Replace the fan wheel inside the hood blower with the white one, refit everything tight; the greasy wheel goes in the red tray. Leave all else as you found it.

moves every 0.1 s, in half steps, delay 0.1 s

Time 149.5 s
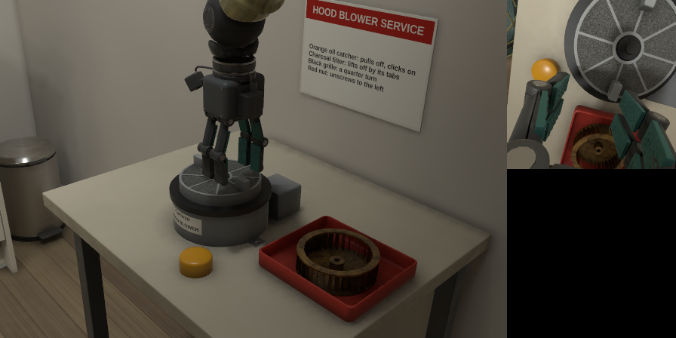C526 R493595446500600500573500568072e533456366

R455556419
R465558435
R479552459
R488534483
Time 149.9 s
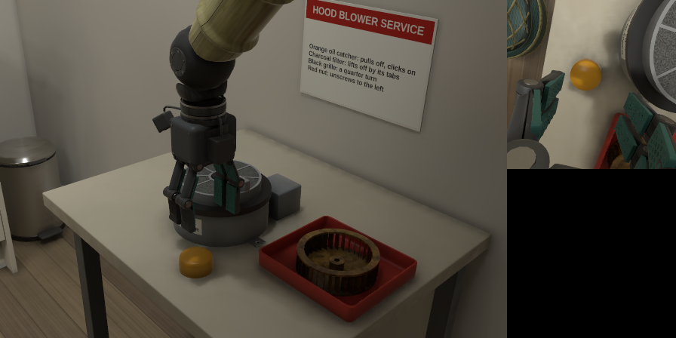C526 R484606429500600500573500568072e535460363

R495514496
hold
R500500500
R500500500
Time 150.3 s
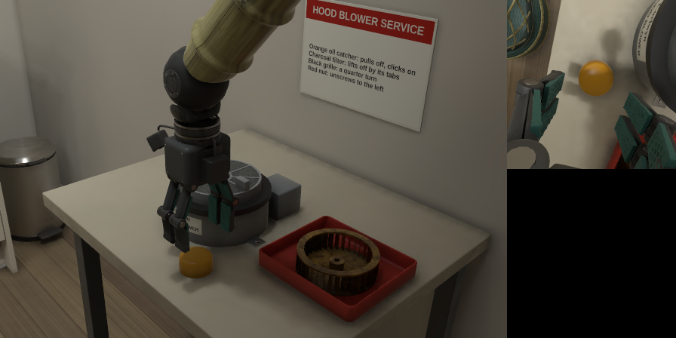C526 R483610427500600500573501568072e535463365

hold
R499498502500504500500
R495496506500520500500
R490496512498536499500
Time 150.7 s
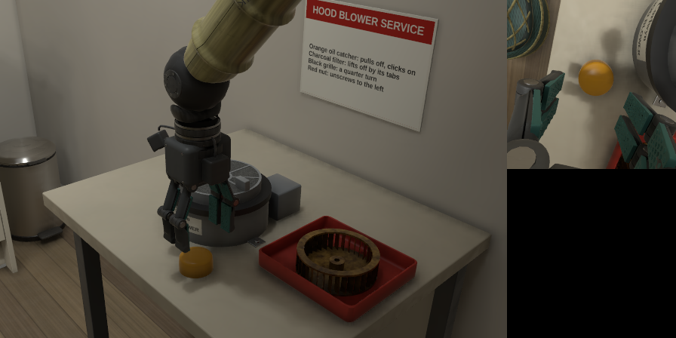C526 R483610427500600499574501567072e535463364

R489500517498544499500e502518504
R490504515501542498500
R495508506501526498500
R499510502500510500500
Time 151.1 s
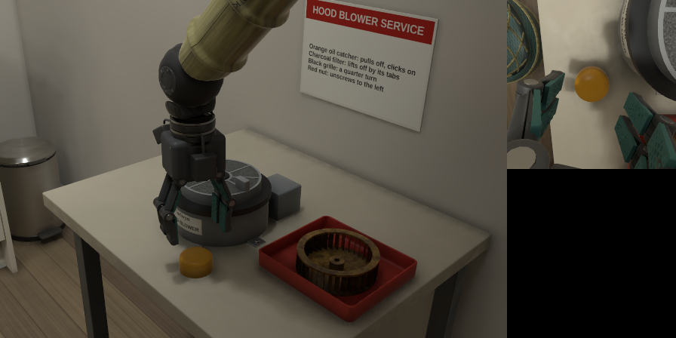C526 R481610430500600499591500542072e535467365

R499512502
R499510502
R500510500
R500512500
